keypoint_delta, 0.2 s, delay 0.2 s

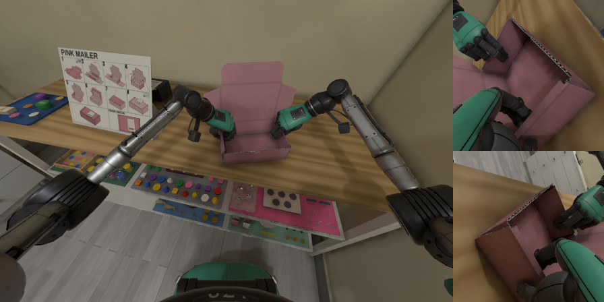R 210 399 440, -9 93 36, -96 1 -27, 2, tips 20 44 122, 22 62 124, 9 60 125, -10 44 56, -22 42 51. L -18 397 421, -10 94 32, -99 -8 -9, 10, tips 13 -36 121, 23 -62 123, 6 -61 122, -10 -42 56, -22 -41 51. Base. Head 0 41. Camera 441, 0 75 66, 100 0 0

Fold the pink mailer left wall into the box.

R499505501496500497505500499t506531481i499488495m496482491r500500500l500500500 L481501499543504504524497500t506473488i498515496m499512496r500498499l500499499 B500500500 E499500
